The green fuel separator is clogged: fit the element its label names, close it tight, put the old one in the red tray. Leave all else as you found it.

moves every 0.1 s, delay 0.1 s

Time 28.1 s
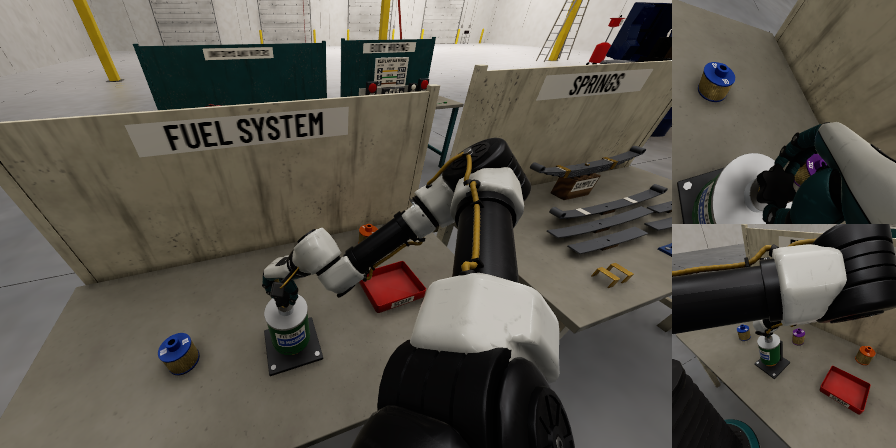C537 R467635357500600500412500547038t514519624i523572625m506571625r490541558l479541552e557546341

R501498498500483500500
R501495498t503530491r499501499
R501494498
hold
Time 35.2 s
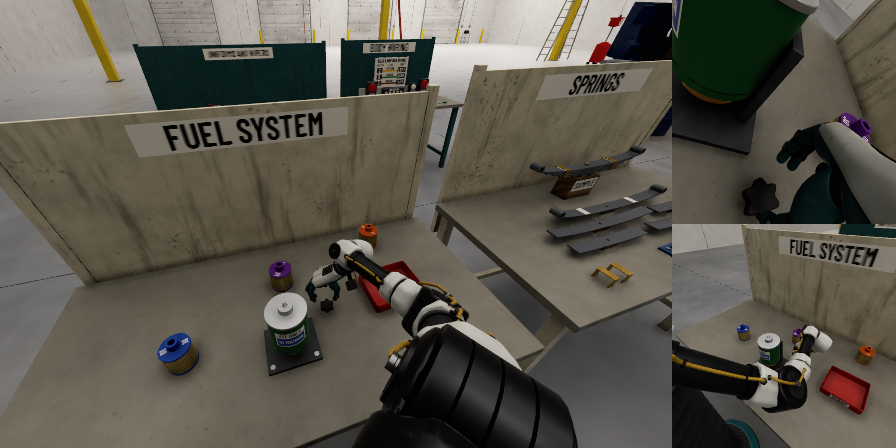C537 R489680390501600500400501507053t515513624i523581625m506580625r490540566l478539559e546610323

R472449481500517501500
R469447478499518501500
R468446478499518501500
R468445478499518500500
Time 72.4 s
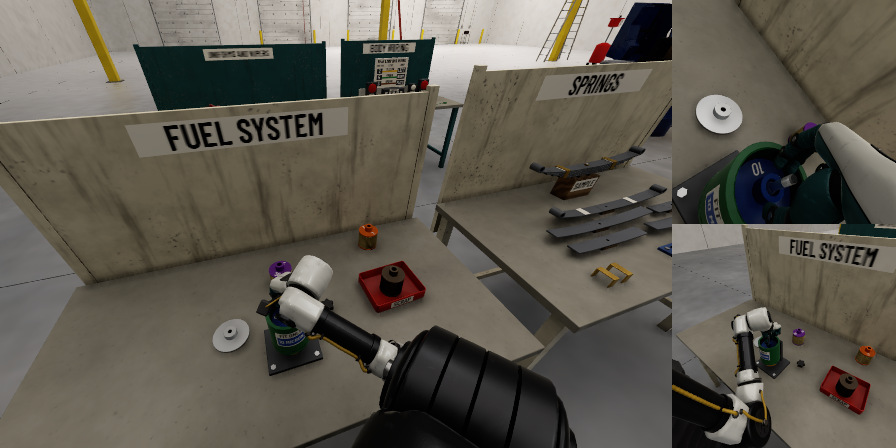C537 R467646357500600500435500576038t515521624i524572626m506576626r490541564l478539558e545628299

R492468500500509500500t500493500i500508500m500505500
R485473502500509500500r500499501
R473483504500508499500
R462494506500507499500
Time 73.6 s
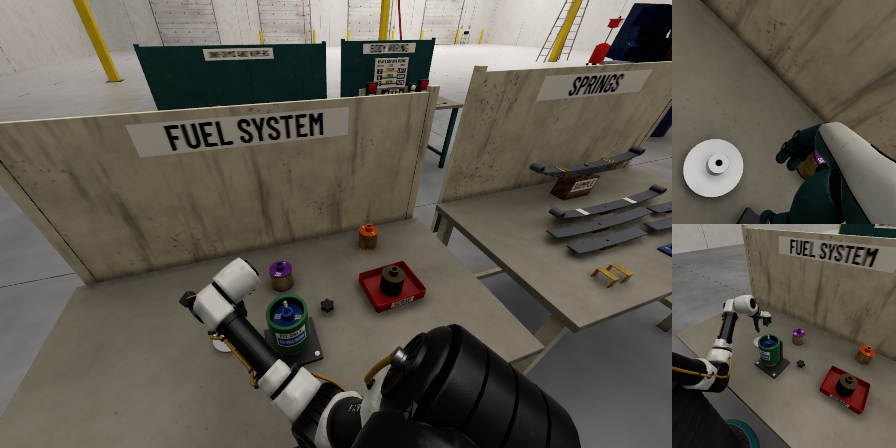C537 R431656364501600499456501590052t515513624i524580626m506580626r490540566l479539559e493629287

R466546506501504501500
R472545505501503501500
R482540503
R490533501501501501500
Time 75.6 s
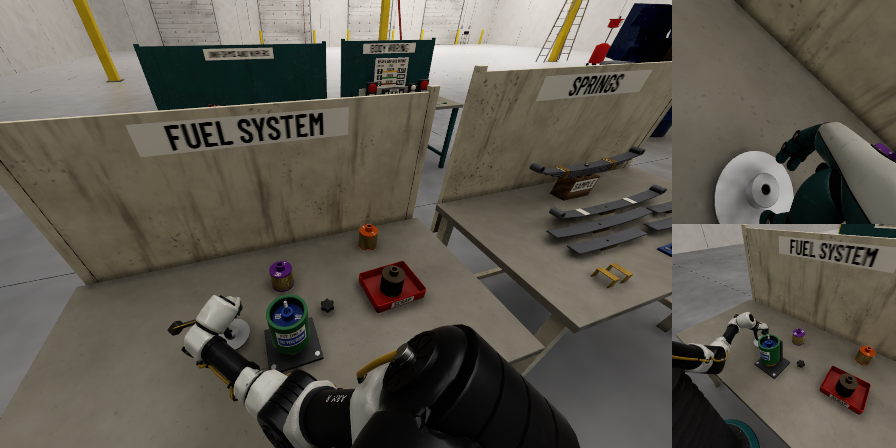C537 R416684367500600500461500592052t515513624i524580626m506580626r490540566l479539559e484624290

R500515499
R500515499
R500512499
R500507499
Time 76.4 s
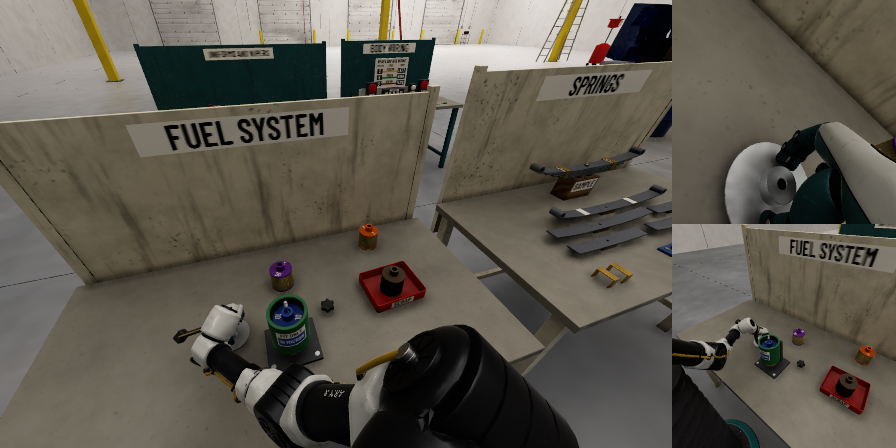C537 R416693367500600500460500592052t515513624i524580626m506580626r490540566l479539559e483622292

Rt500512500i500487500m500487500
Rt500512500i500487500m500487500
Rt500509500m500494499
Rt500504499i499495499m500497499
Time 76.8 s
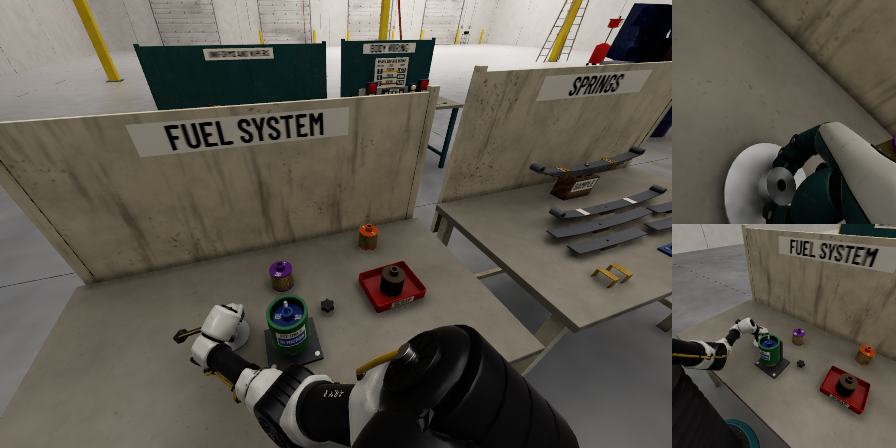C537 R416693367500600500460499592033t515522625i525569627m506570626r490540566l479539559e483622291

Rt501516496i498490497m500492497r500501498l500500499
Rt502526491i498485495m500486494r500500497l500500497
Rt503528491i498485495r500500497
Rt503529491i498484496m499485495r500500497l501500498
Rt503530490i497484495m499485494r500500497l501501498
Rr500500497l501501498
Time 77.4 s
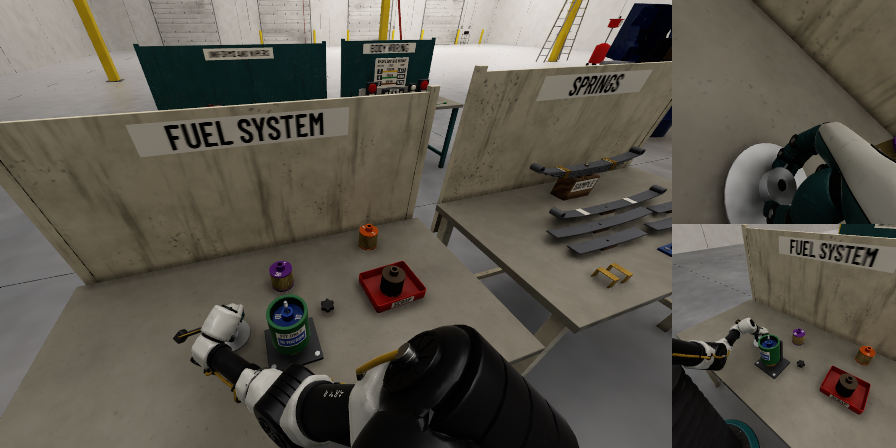C537 R416693367500600500460500592030t515523624i525568626m506569625r490540562l479540556e483622291

Rt502527492i497486496m500486495r500500497l500500498
R500496499t502524493i498487496m500487496r500501497l500500498
R500494499500498500500t502523494m500488496l500500498
R500489499500494500500t502522494i498488497m500489496r500501498l500501498
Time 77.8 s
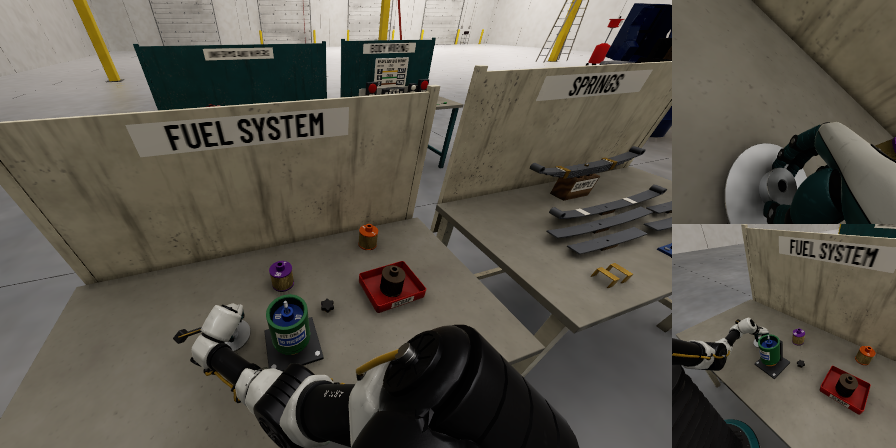C537 R416693367500600500460500592030t515523624i524567626m506568626r490540559l479540553e483622291

R500482499500491500500t502520495i498489497
R502474499500489500500t502519495i498490497m500490496r499501499l500501499
R506465498500488500500
R511456497500488500500t501519495r499501499
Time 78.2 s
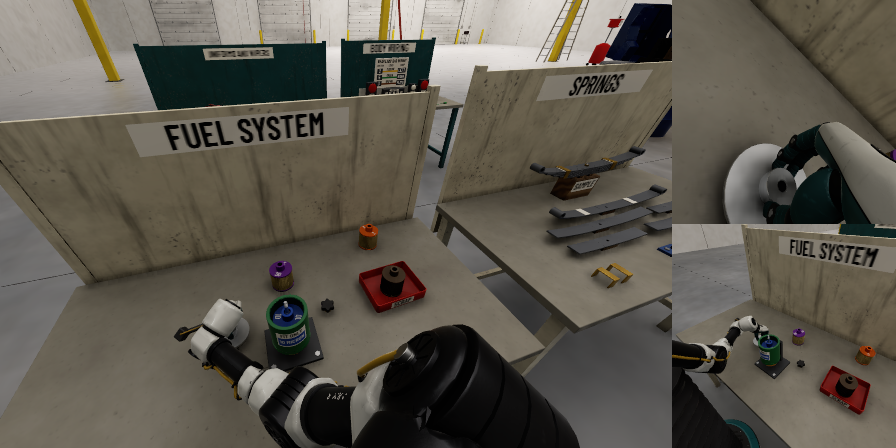C537 R417686366500600500450500586030t516523624i525567626m506568626r490542557l478541551e487625290

R516450495500491500500t501521494i498489497r500502499
R520445494500494500500t501523494i498488497m500489496
R522442494500495500500t501524493
R523440494500496500500m500488496
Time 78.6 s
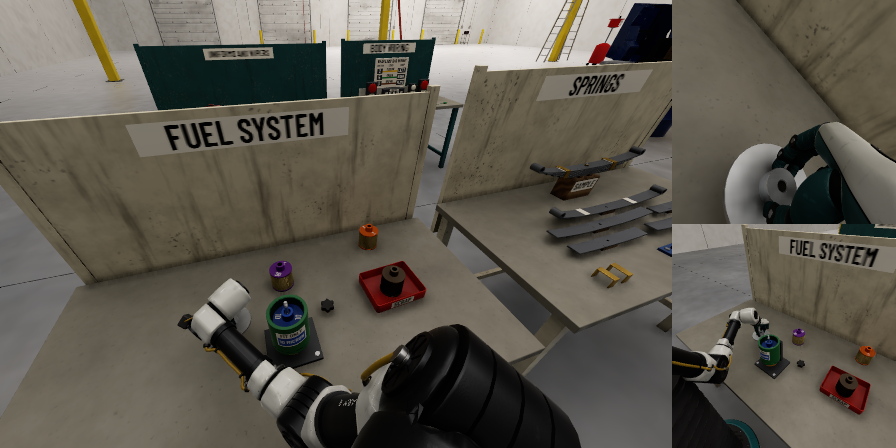C537 R422670365500600500441499580030t515523624i525567626m506568625r490543556l478542551e493628288

R524439494499496499500
R525440494499497499500t502523494
R526440494499497499500t502522494m500489496
R529447494500497500500
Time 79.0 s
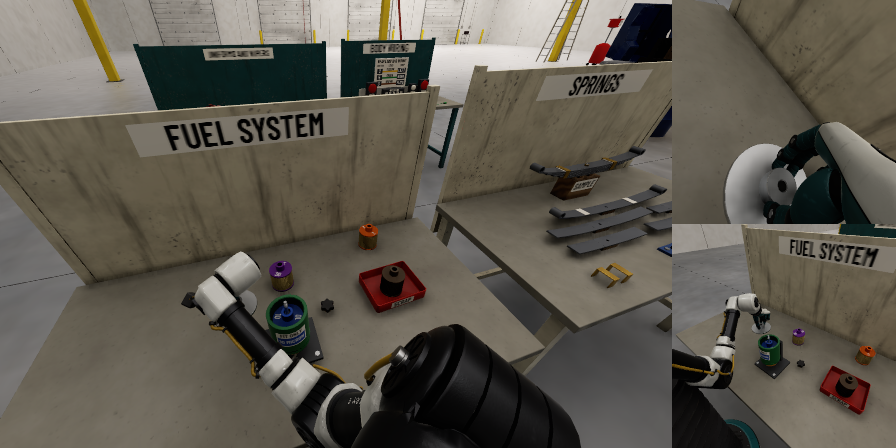C537 R431648364500600500436500577030t515523624i525567626m506568626r490543556l478542551e497630291

R534456493500497500500t501521494i497489497
R543471491500497500500t501521495
R551484489499497499500i498489497
R554494489499497499500
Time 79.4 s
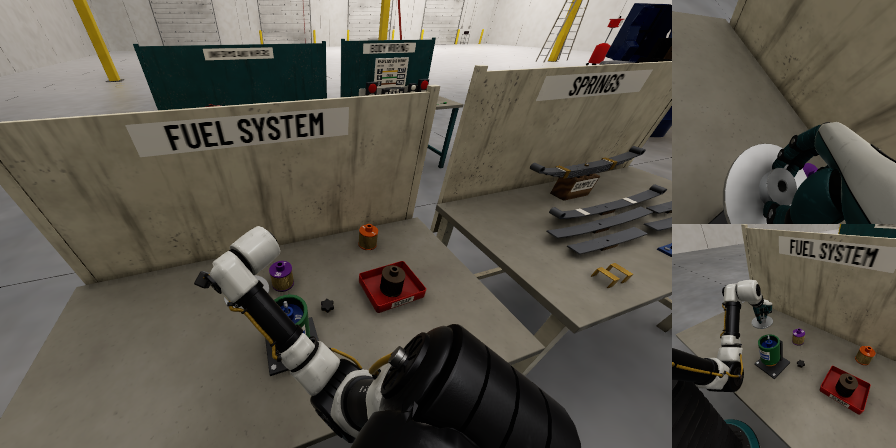C537 R447631361500600501432499574030t515523624i524567626m505568626r490543556l478542551e514630300

R551499490499497500500
R541501491
R529501492499499500500
R515500494t501520495m501490496
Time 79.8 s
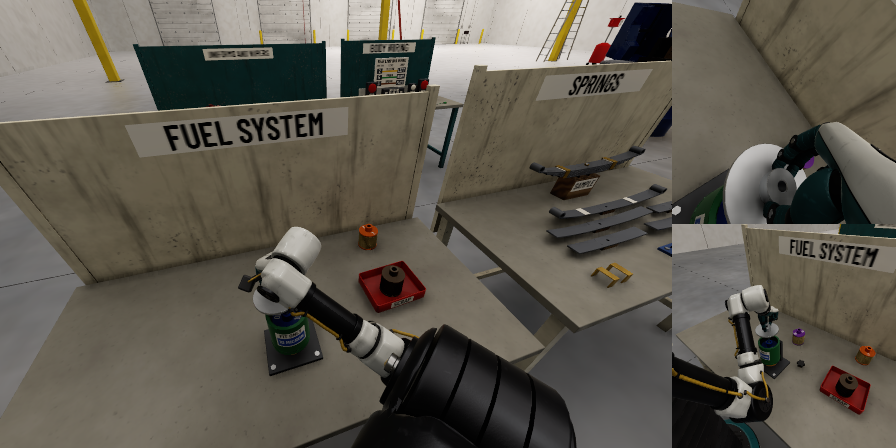C537 R463631358500600501430499571030t515523624i524567626m505568626r490543556l478542551e539625307

hold
R499498499
hold
R499498500
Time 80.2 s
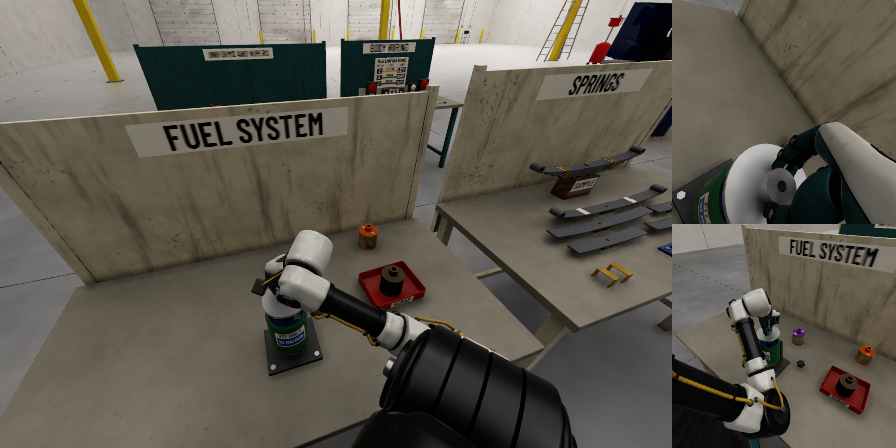C537 R467632356500600500430500571030t515522624i525567626m507568626r490543556l478542551e550620310

Rt502519495i498490497
hold
R498499499
R498501500t502521494
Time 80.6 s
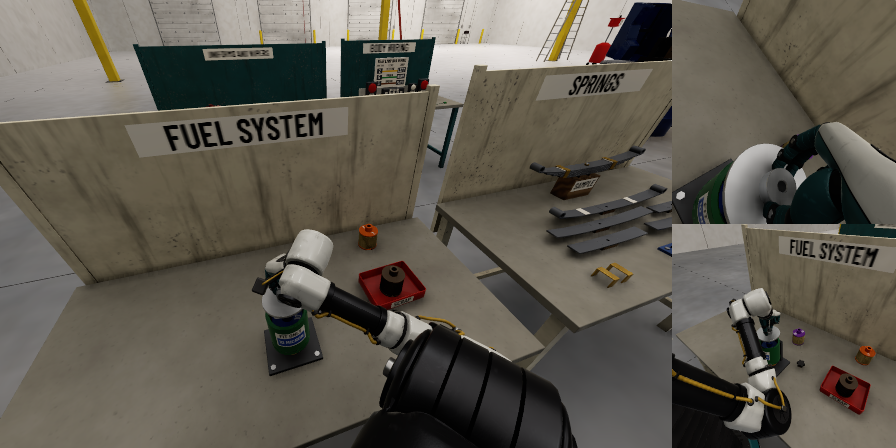C537 R467632356500600500430500571030t515522624i525567626m507568625r490543556l478542551e550620310

R497504500t502523494i498489497
R498508500
R498513499t502524493m499489496
R499517499
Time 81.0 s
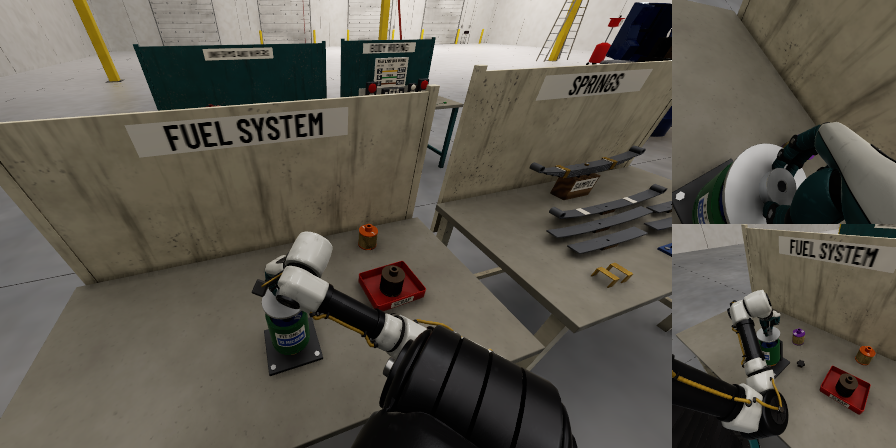C537 R467635357500600500430500571030t515522624i525567626m507568625r490543556l478542551e549622307

R499520499
R500519499t502523494
R499516500
R499510500
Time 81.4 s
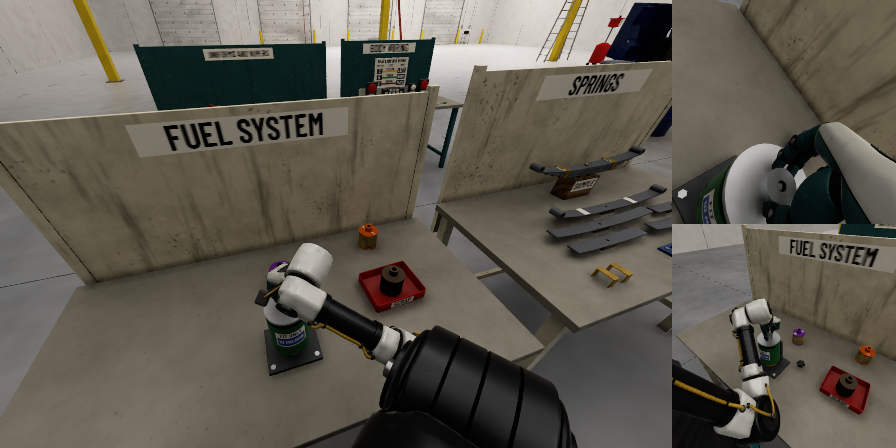C537 R467643357500600500430500571030t516523624i525567626m506568625r490543556l478542551e548625302

R499506499
Rt500522494
hold
hold
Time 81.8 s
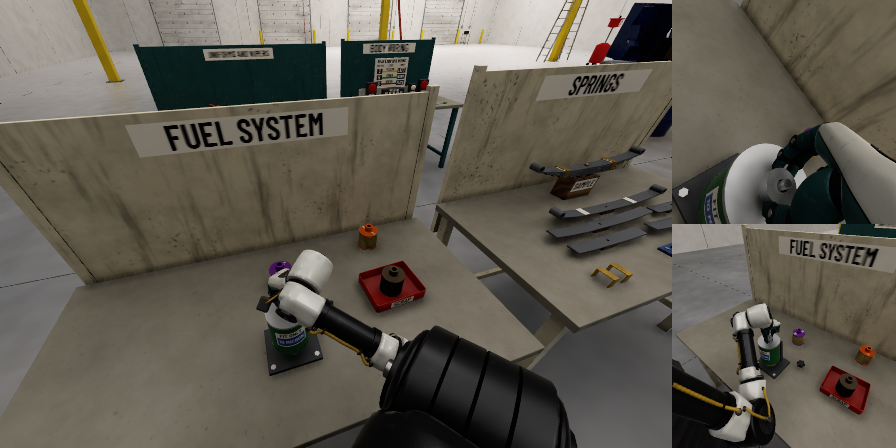C537 R467645357500600500430500571030t516522624i525567626m506568625r490543556l478542551e548626301

R500500500t500511498i499494499m500495499
Rt501500500i500500501m500499500
Rt500498500i500502500m500502500
R499500499t500496500i500504500m500504500
Rt499491500i500512499m500511500r500499502l500499501
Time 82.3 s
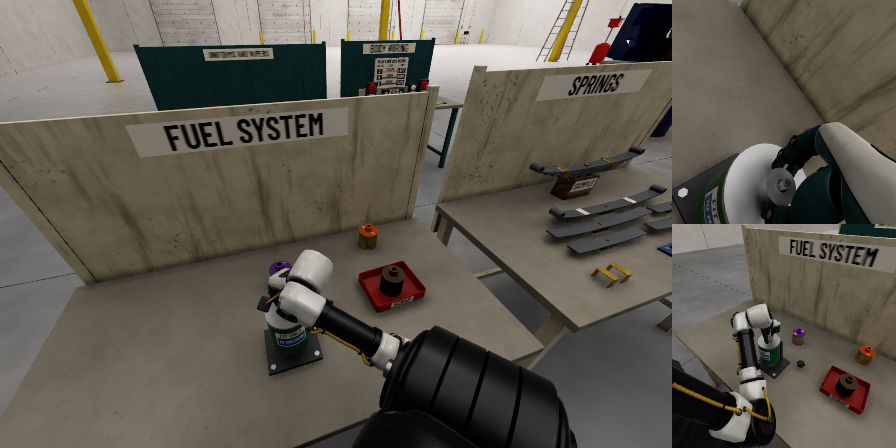C537 R467645357500600500430500571034t517520625i525569626m506570626r490543556l478542551e548626301

Ri499513499r500496504l500499504
Rt499496500i499512499r500499505l500499503
R499498499t499500500i499502500r500499503l501499505
R499496499500499500500i500498500r500501504
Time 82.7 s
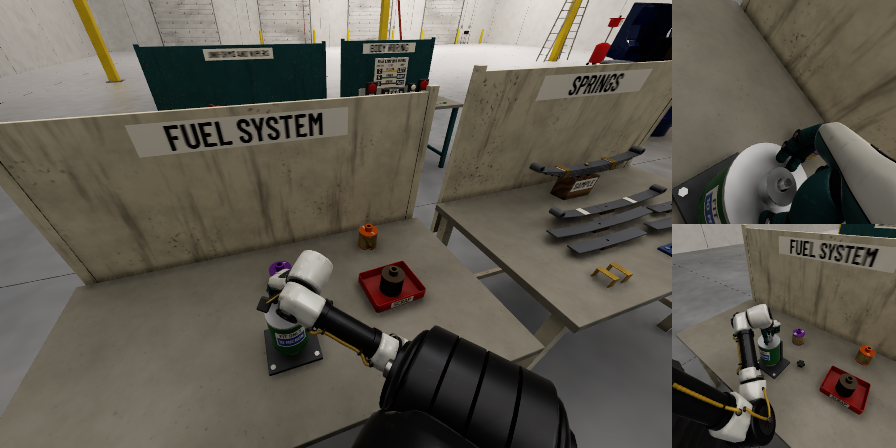C537 R467645357500600500430500571054t516513625i524583625m506580626r490541560l478540555e548626301

R499494499500497500500i500496500l501499504
R499488499500495500500t500501500i500498500r500500503
R499481500500492500500m500499500r500500502
R499477502500489500500l500500501
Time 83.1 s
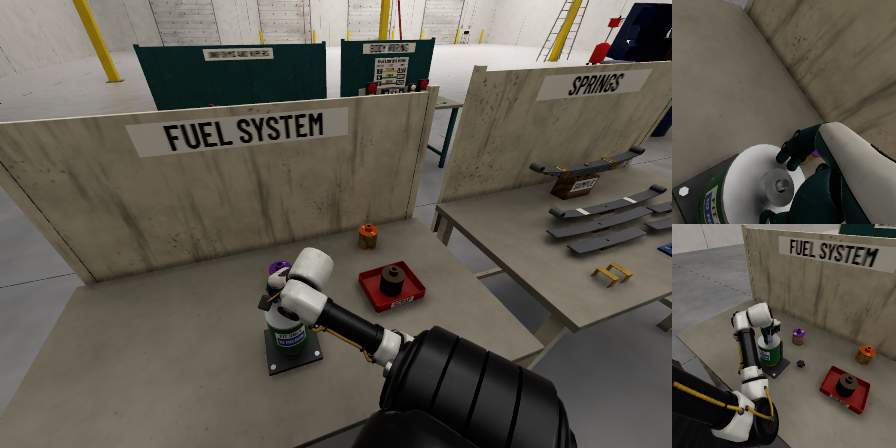C537 R467644357500600500427500569051t515514625i524580625m506580626r490541564l479539559e549624303

R500477506500486500500r500499501
R503485513500485500500t500499500i500501500m500501500r500499501
R505497522500483500500
R508510533500483500500
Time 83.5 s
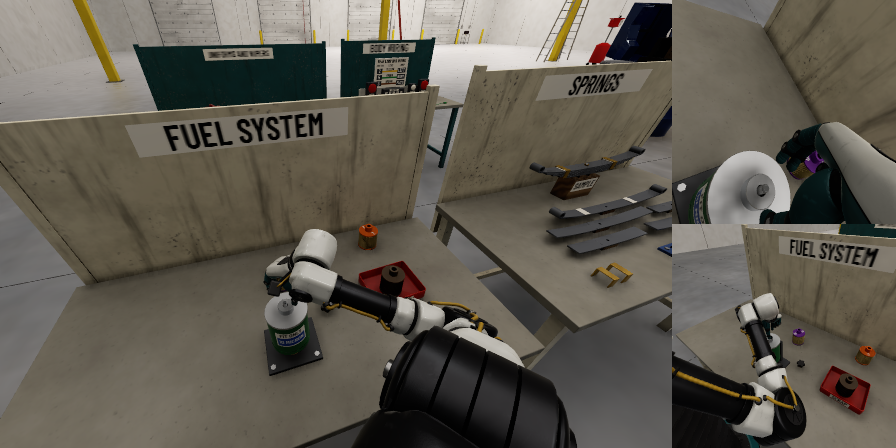C537 R467636360500600500417500555051t515514625i524580625m506579626r490540565l479539560e559610316

R510521543500482500500
R512527549500482500500
R513529549500482500500
R515532544500481501500
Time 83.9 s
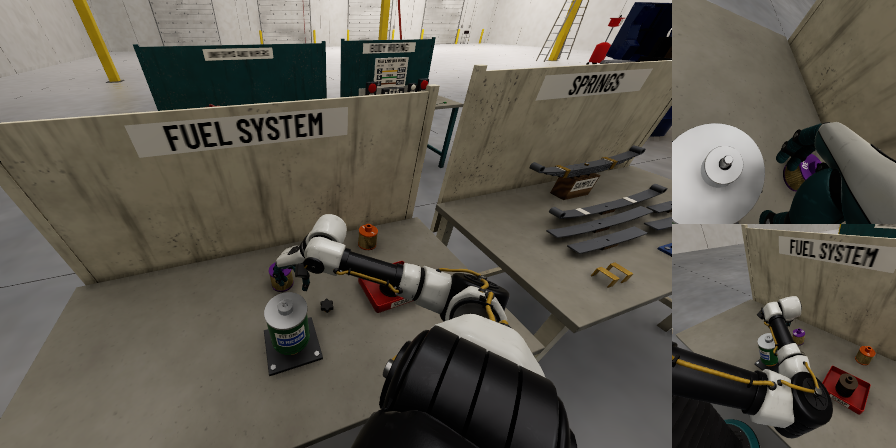C537 R471643374501600500406501534052t515513625i524580625m506580626r490540566l479539560e561600324

R519535535500481501500
R525538524501481500500
R531541514501481500500
R532542507501483500500
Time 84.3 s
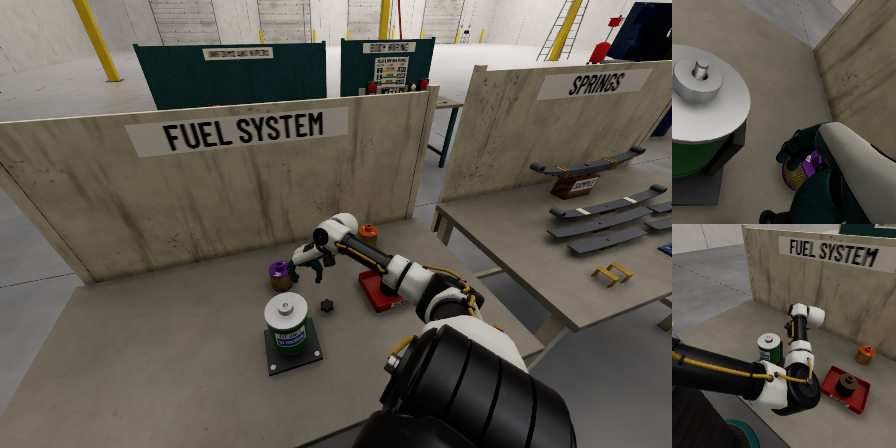C537 R480659390500600500400500507052t515513625i524580625m506580626r490540566l479539560e551604326

R529543503500485500500
R522540501501489500500
R514535500501492499500
R507527499
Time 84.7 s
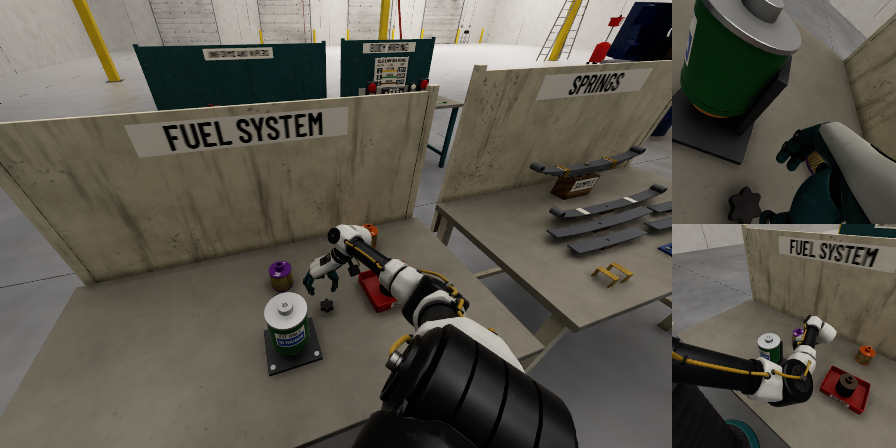C537 R490674391499600499401499490052t515513625i524580625m506580626r490540566l479539560e546607326

R502518499
R500509498500500500500
R500502499
hold
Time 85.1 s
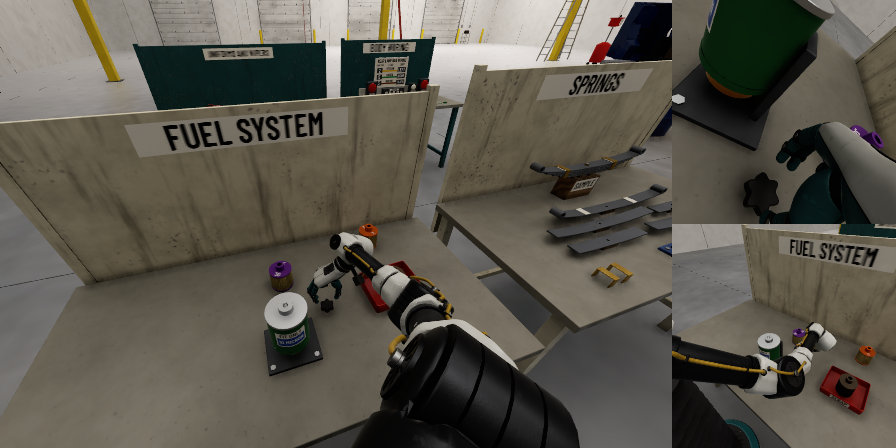C537 R492683392500600500401500486052t515513625i524580625m506580626r490540566l479539560e540609326

hold
hold
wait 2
R500501498500501500500
R500504498500502500500
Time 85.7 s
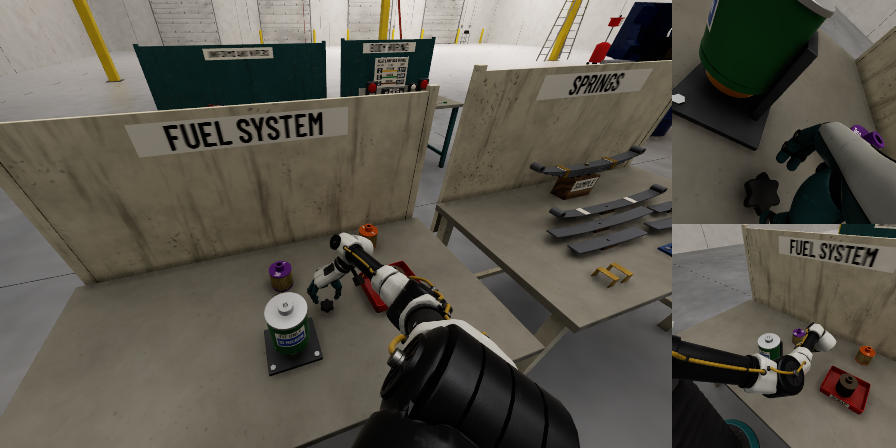C537 R492683392500600500401500486052t515513625i524580625m506580626r490540566l479539560e540609326

R501510498500503500500
R501513499501503500500
R501515499
R500514499
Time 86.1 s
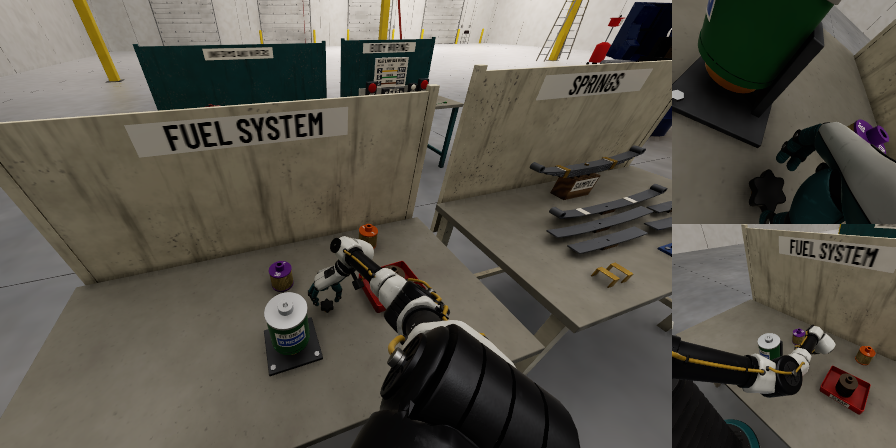C537 R492687392500600500401500490052t515513625i524580625m506580626r490540566l479539560e537610326

R500511498500501499500
R499506499
R500502498
hold
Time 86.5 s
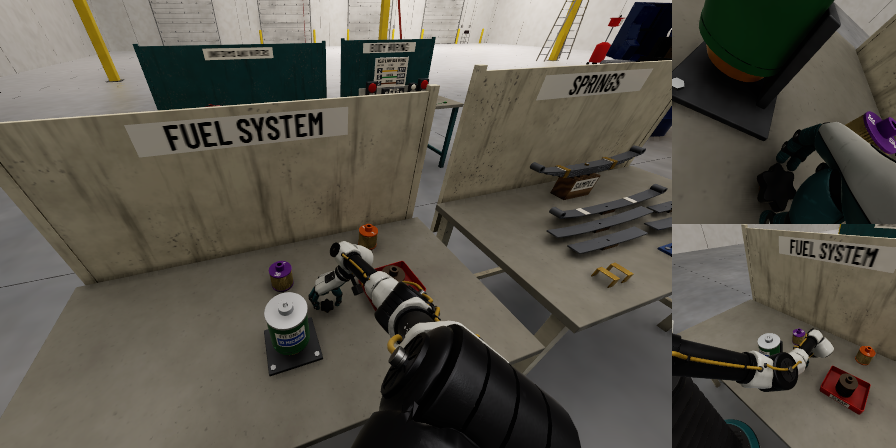C537 R492692392500600500400500491052t515513625i524580625m506580626r490540566l479539560e533611326

hold
R500498499t500506500i500494500m500493500
Rt500512500i500488500m500487500
Rt500512500i500488500m500487500
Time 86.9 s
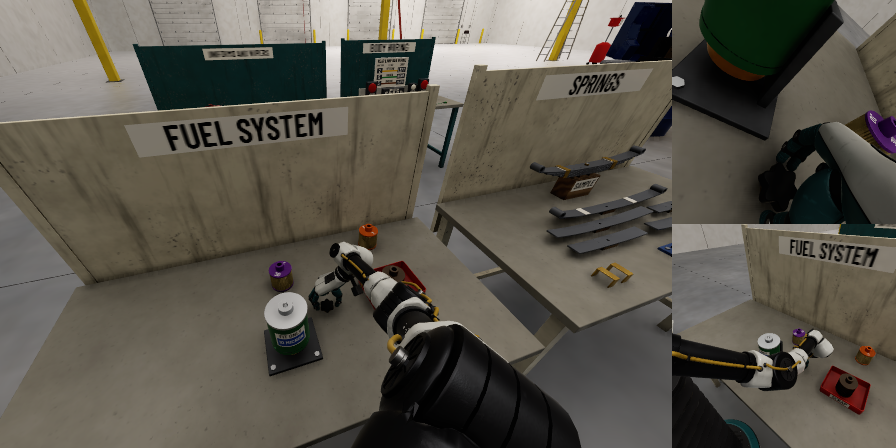C537 R492692392501600500400501491050t515514625i524579625m506579626r490540566l479539560e533611326

Rt500503500i500498500m500499499
Rt501513497i499496499m500495497r500500499l500500499
Rt502525493i498491497m500490495r500500497l500500497
Rt503533489i498485496m500484494l501500497
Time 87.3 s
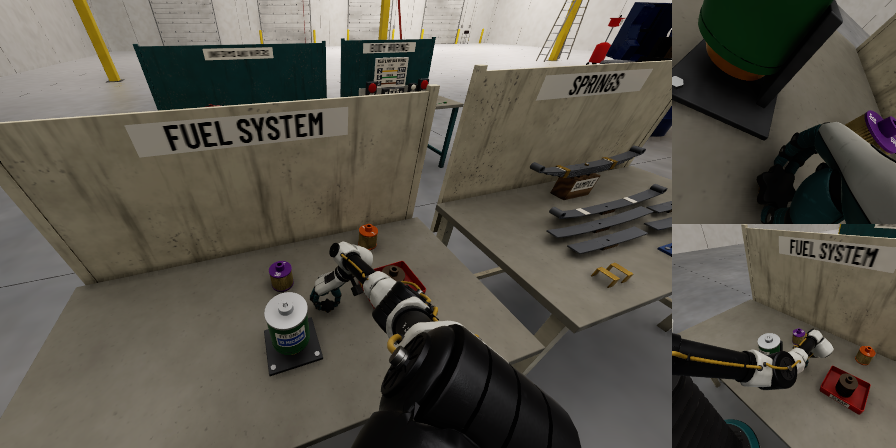C537 R492692392501600500400501491039t515519625i524573626m506573625r490540565l479539559e533611326

Rt502531490i498484496r500500497
Rt502531490i499483496m499483494r500500497l501501497
hold
R500497498r500500497l500500498
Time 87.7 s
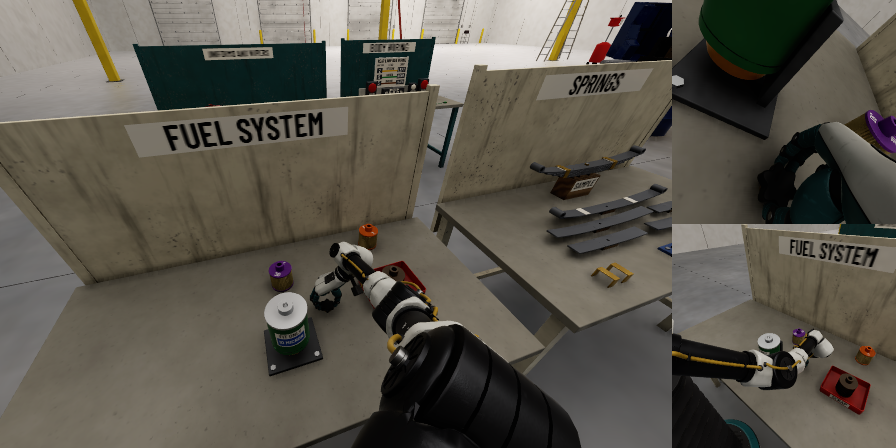C537 R492692392501600500400501491037t515521624i524573625m506573625r490540562l479539556e533611326

Rr500501497l500500498
hold
R500496498500499500500
R500493498500497500500r499501498l500501498
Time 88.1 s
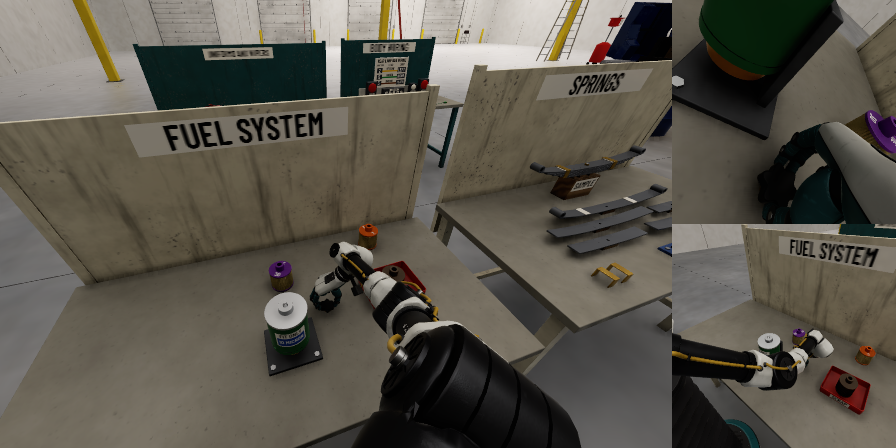C537 R492692392501600500400501491037t515521624i524573625m506573625r490541558l479540553e533611326

R500488499500494500500
R500482498500490500500
R499474497500487500500r500502499l500501499
R498464496500485500500
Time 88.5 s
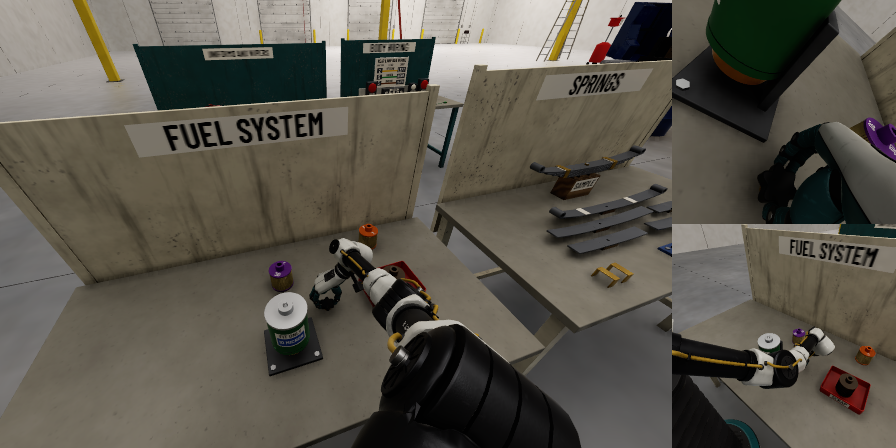C537 R492688392500600500402500481037t515521624i524573625m506573625r490542556l478541551e533609328

R497454495500484500500
R496446492500484500500
R494440489500485500500
R491438485499485500500
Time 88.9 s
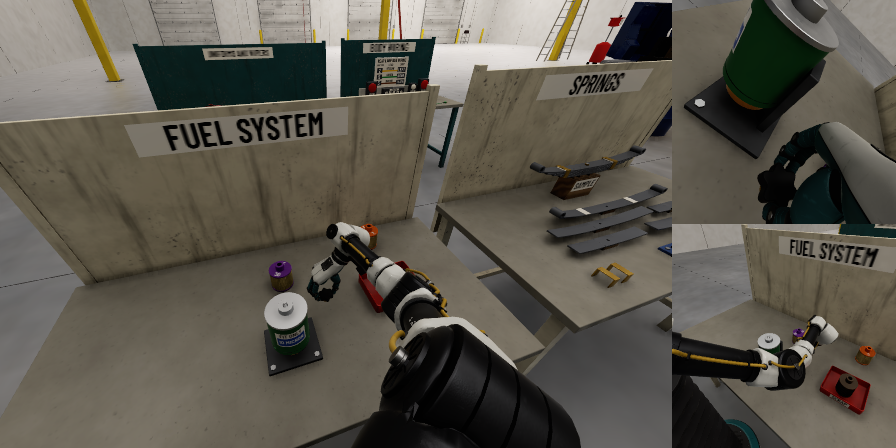C537 R491671390500600501408501461037t515520624i524573625m506573625r490543556l478542551e541605330

R487439481499485500500
R484440476499485500500
R481444472499486500500
R478448468499486500500
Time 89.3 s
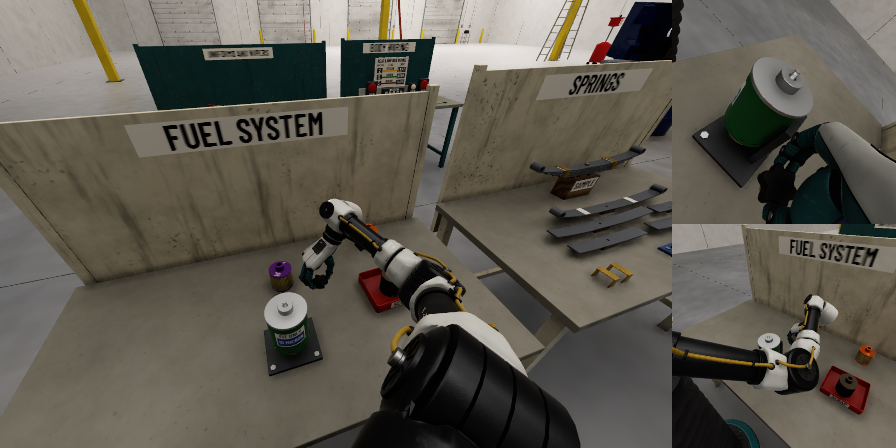C537 R486648383500600501417501444037t515520624i524573625m506573625r490543556l478542551e547598332

R475456464499486500500
R472466460499485500500
R470478457499486500500
R470488458499488500500
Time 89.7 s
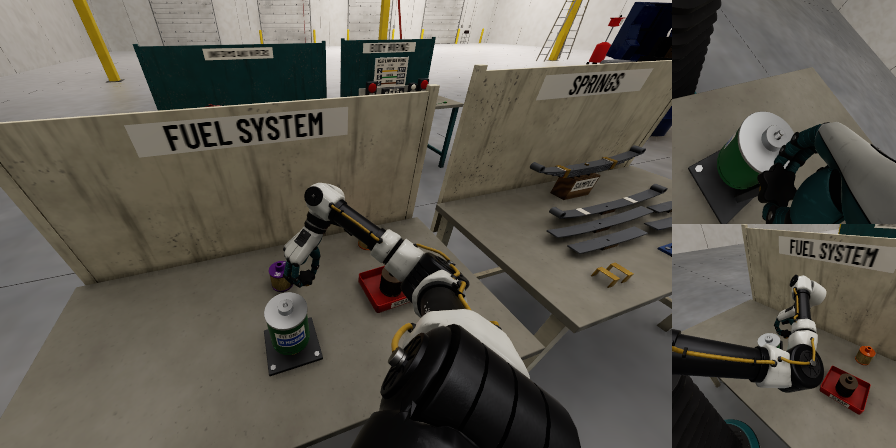C537 R478634371501600501428501430037t515521624i524573625m506573625r490543556l478542551e546598333

R475495465499490500500
R481498474499493501500
R489498485500496501500
hold
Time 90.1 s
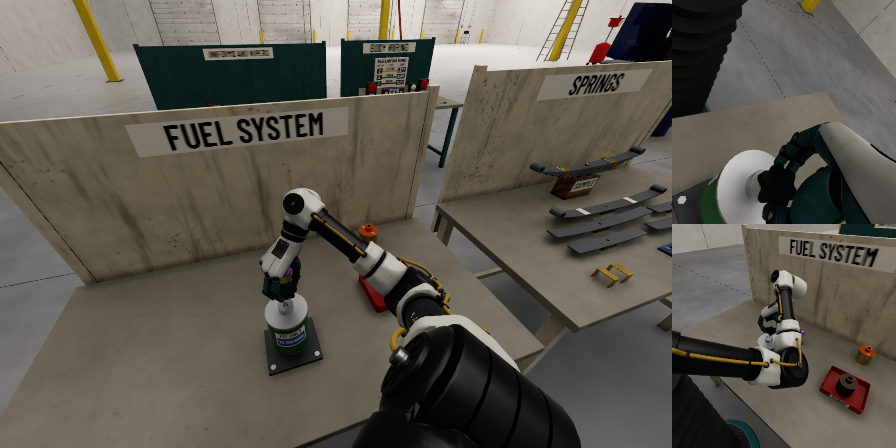C537 R468631358500600500439500421037t515521624i524573625m506573625r490543556l478542551e538605330

hold
hold
R500499498
R499500498
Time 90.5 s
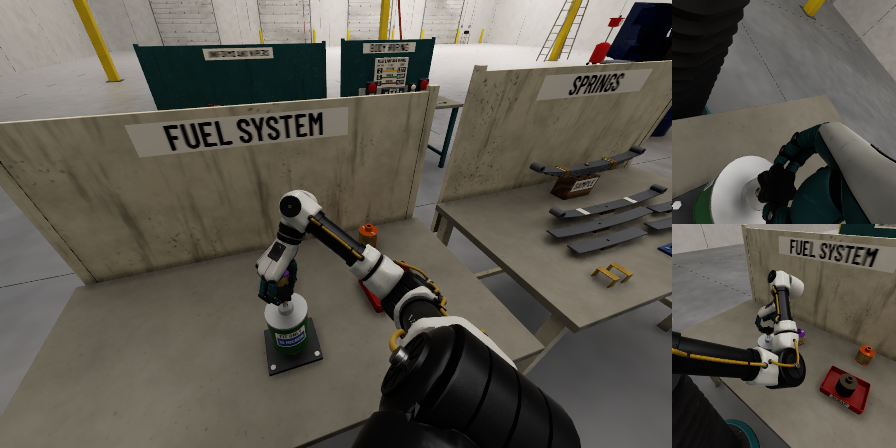C537 R467631356500600500440500420037t515521624i524573625m506573625r490543556l478542551e537606330

R499502498
R500504499
R500507499
R500509499
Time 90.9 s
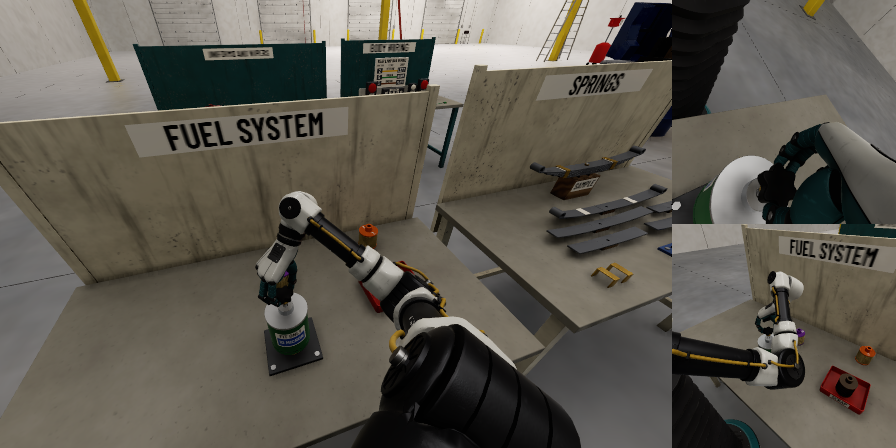C537 R467633356500600500440500420037t515521624i524573625m506573625r490543556l478542551e537607329

R499507498
R500504498500501499500
R500501499500509499500
R501499499500520500500t504531490i498483496m500483495
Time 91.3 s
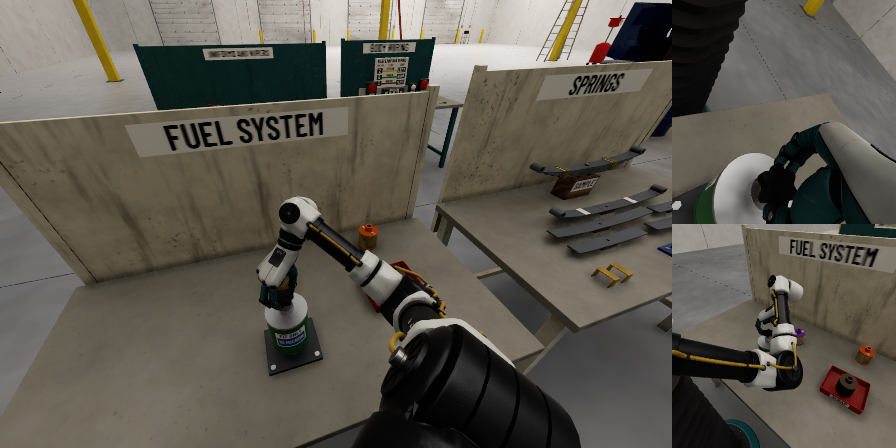C537 R467636356500600500439500421037t514520624i524573625m506573625r490543556l478542551e538608328

R501500499501535500500
R501500499501544500500
R501499498500542500500
R500499498500532501500
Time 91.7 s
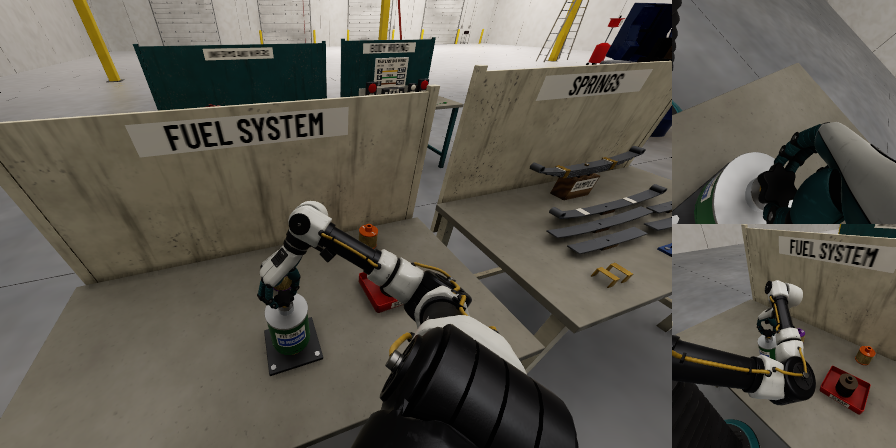C537 R467636357500600500410501456037t514521624i524573625m507573626r490543556l478542551e555600328

R500499498500518500500
Rt506531490
hold
hold
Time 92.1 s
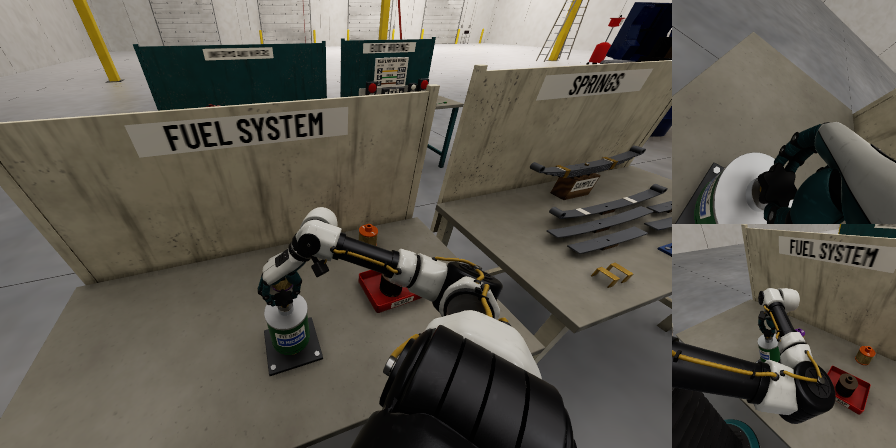C537 R467636356500600500403500477037t514521624i524573625m507573626r490543556l478542551e560597327

R499499498t503516497i499491499m500491498
R498499497500501500500t499500500i500499500m500500501
R497499497t499498500i500502500m500502500
R495498497t500497500i500505500m500505500
